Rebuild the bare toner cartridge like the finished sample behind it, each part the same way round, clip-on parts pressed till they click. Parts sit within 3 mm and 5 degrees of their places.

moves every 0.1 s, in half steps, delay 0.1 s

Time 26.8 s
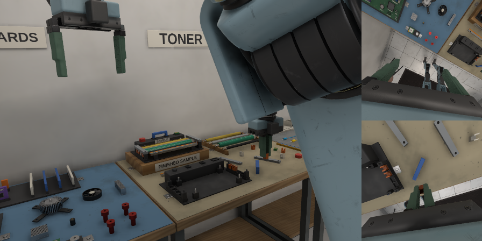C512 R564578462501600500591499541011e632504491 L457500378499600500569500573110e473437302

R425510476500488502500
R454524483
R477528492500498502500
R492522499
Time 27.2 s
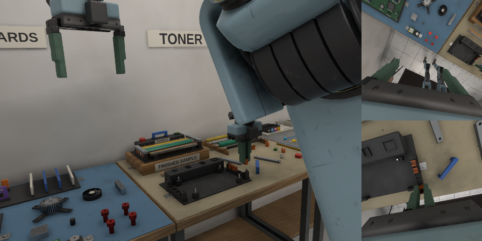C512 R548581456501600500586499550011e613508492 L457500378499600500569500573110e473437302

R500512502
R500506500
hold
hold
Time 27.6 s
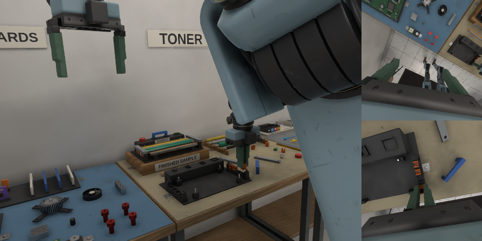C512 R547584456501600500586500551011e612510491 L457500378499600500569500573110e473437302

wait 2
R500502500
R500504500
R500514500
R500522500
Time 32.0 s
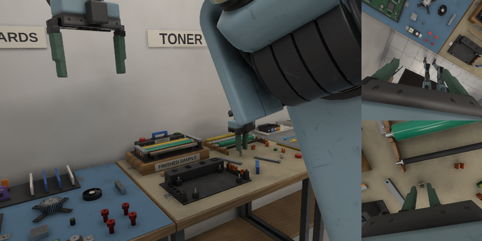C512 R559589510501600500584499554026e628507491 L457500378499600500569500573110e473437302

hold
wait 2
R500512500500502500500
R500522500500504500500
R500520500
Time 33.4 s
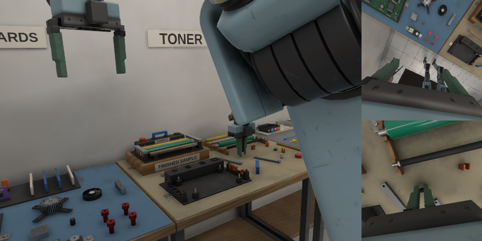C512 R558593510501600500586499552012e627509491 L457500378499600500569500573110e473437302

R500498500
R500486498
R499470494
R492462468
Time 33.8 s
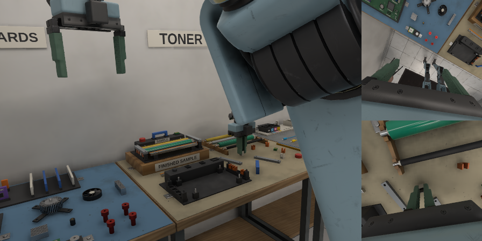C512 R559591509500600501586499552011e627508491 L457500378499600500569500573110e473437302

R483460440
R476464410e491484502
R470470389e479488504
R468480378e467498504
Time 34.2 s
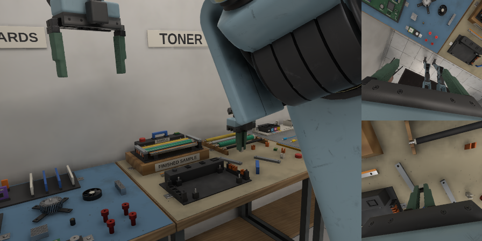C512 R554583494500600501586499552011e628505492 L457500378499600500569500573110e473437302

R468490378498502500500e455506502
R470494390
R475502406
R481510427
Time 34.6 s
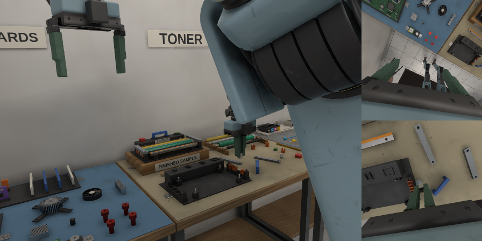C512 R547580469500600500586500551011e619505492 L457500378499600500569500573110e473437302

R487516451
R493518474
R498516491
hold
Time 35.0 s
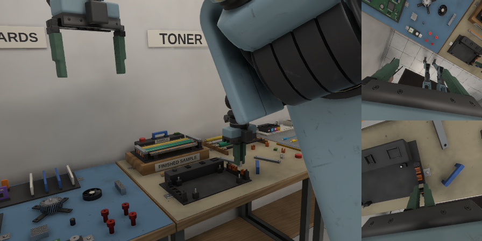C512 R545584459500600500586500551011e612509491 L457500378499600500569500573110e473437302

hold
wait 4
R500502502
R500506502
R500516500
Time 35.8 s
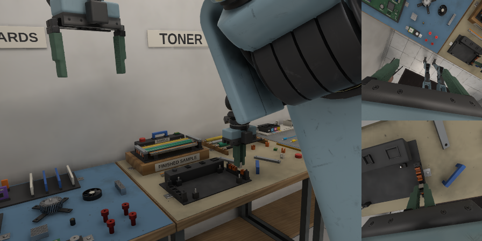C512 R545584460500600500586500551011e612509491 L457500378499600500569500573110e473437302

R500522498
R500522500
R500518500
R500510500
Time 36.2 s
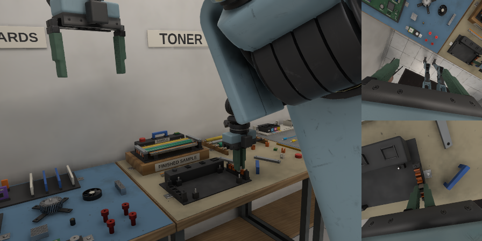C512 R545588460500600500586500551011e611512491 L457500378499600500569500573110e473437302

hold
hold
R500512500
R500520500
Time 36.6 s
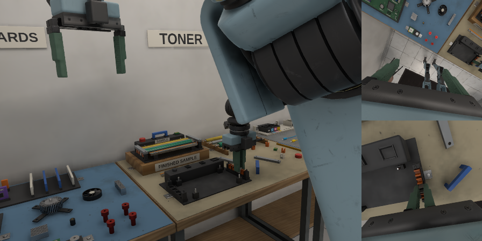C512 R545589459500600500586500551011e611512491 L457500378499600500569500573110e473437302

R500522500
Re494502501
R500512500
R500506500
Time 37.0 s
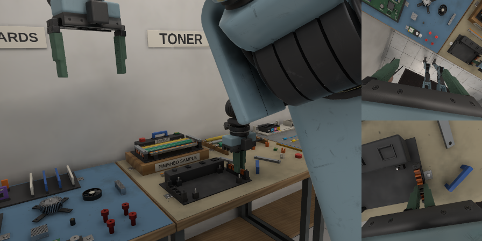C512 R545590460500600500586500551011e611512491 L457500377499600500569500573110e473437303

R500504500
hold
hold
hold
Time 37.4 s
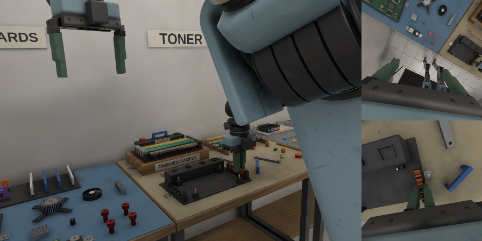C512 R545590460500600500586500551011e611512491 L457500378499600500569500573110e473437302

R500504500500500500515
hold
hold
hold
R500496500
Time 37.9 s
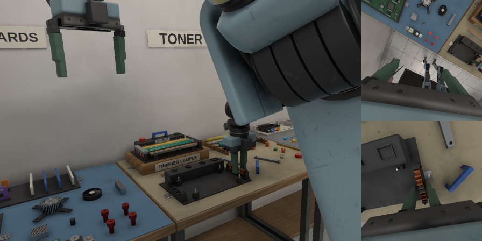C512 R545591460500600500586500551026e610512491 L457500378499600500569500573110e473437302

R500484500
R501470504500502500500
R511464527500510500500
R522466553500522500500
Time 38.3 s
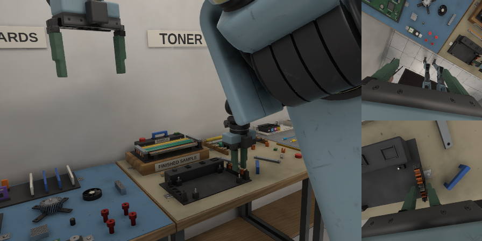C512 R545587460500600500586500550026e611510491 L457500378499600500569500573110e473437302

R536474580500542500500
R541484597500558500500
R543492598500566500500e562484497
R540496589500568500500e550486495
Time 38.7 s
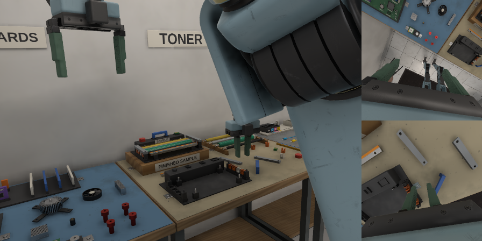C512 R552581476500600500597500523026e624507492 L457500378499600500569500573110e473437302

R535500582500566500500e540492495
R535502582500566500500
R535504582500568500500
R535504582500568500500
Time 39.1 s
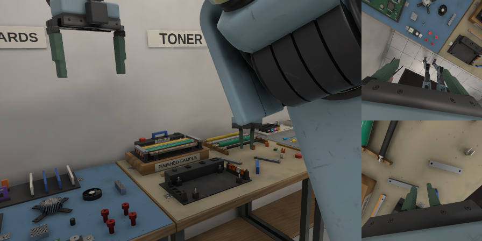C512 R560581495500600500596500472026e634504491 L457500378500600500569500573110e473437302

R539506585500566500500
R540508591500564500500
R538514589500558500500
R536518580500546498500
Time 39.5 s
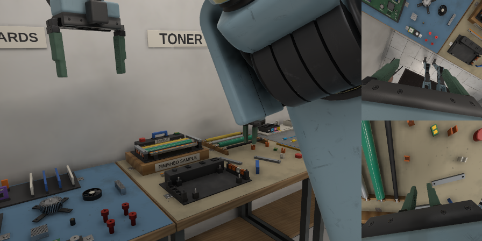C512 R569582514500600500569500428026e638505490 L457500378499600500569500573110e473437302

R527522562502530498500e489502502
R517524542502516500500
R508520522
R503516507
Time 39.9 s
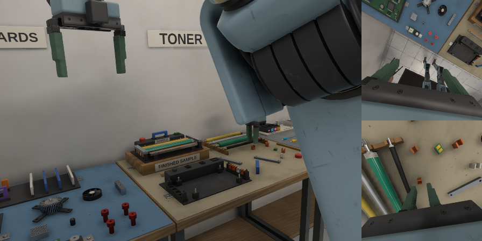C512 R575587528501600500549500413026e636506490 L457500378499600500569500573110e473437302

R500508500
hold
hold
hold
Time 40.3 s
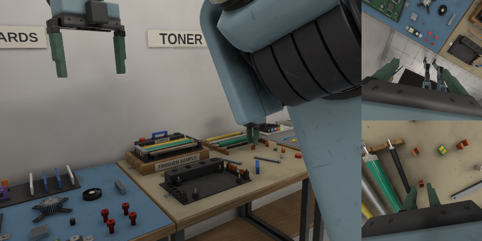C512 R575589529501600500549500413026e636507490 L457500378499600500569500573110e473437302

hold
R500512500500504500500
R500522500
R500522500500502498500
R500514500
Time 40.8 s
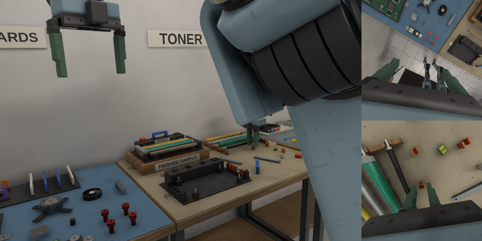C512 R576591529501600500547500412026e635508490 L457500378499600500569500573110e473437302

hold
hold
R500500500
hold
R500500500500500500474
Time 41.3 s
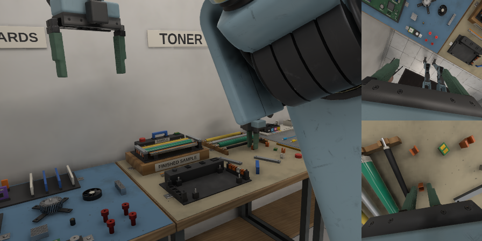C512 R576593529501600501547500412026e635508490 L457500378499600500569500573110e473437302

hold
hold
hold
R500498500
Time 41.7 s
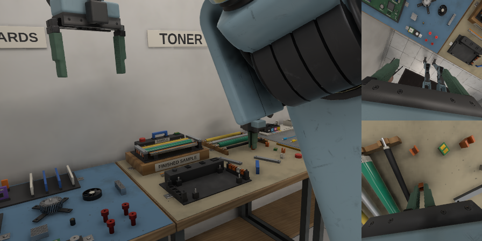C512 R575593529501600501547500412011e635508490 L457500378499600500569500573110e473437302

R500486500
R496472497
R480462478500494500500
R459458458498486500500
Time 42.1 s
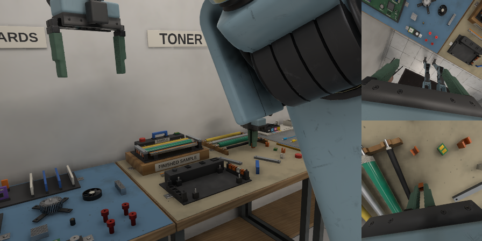C512 R575590529501600501547500412011e635507490 L457500378499600500569500573110e473437302

R441458438500476500500
R425464421500468500500
R419472413500460500500e456492508
R417480413498456500500e446492508
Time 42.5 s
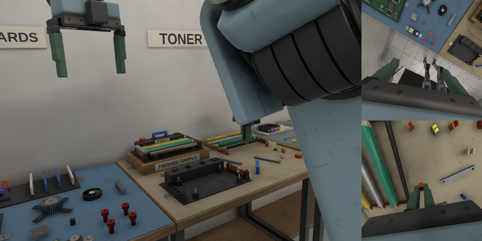C512 R563581516501600501561500421011e632505491 L457500378499600500569500573110e473437302

R417484413498452500500
R417486411500448500500
R415486411500446502500
R417490413500444500500
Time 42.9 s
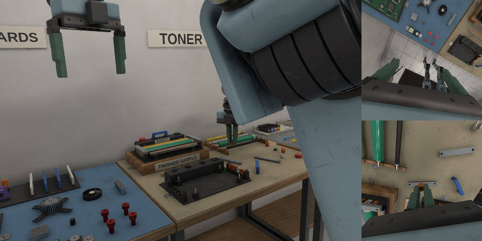C512 R544577496501600501586500448011e618505492 L457500378499600500569500573110e473437302

R417492413500444500500e410498489
R415494413500444500500e407498484
R415496411500446500500e404502478
R416500409498448500500e404506470
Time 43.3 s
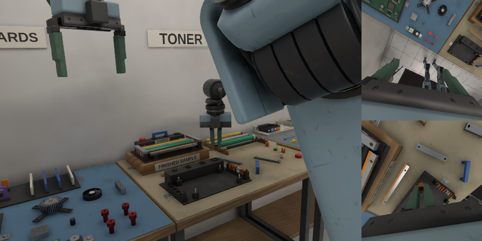C512 R525575477501600501599499489011e599505490 L457500378499600500569500573110e473437302

R415498413500450502500e405504462
R417502411500452502500e407506454
R417506411500458500500
R419508413500462500500
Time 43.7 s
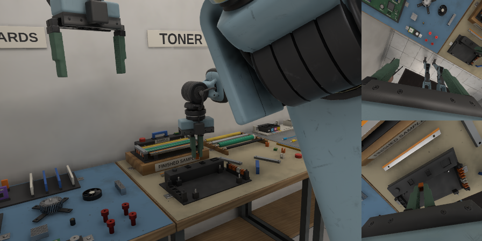C512 R506575458500600501596499528011e578506482 L457500378499600500569500573110e473437302

R427516421500470500500
R437520433500478502500
R458528455
R478534477
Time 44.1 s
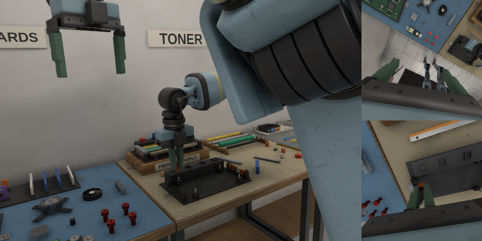C512 R490578440501600501587499550011e560509468 L457500378499600500569500573110e473437302

R491528492
R498518498
hold
hold
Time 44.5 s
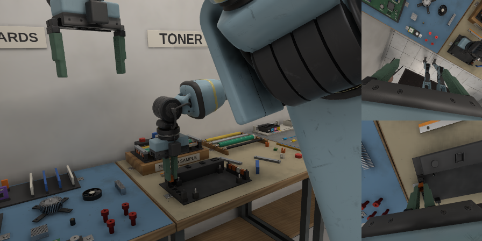C512 R487584437500600501586500550011e557512464 L457500378499600500569500573110e473437302

hold
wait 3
R500502500
R500506500500498500500
R500514500
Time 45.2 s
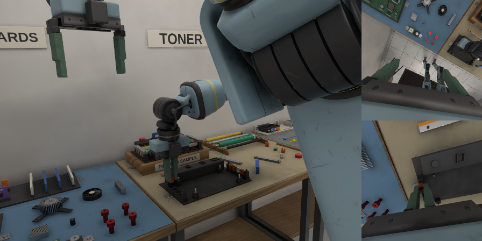C512 R487585437500600501586500550011e557513464 L457500378499600500569500573110e473437302

R500522500
R500524498
R500518498
R500510500
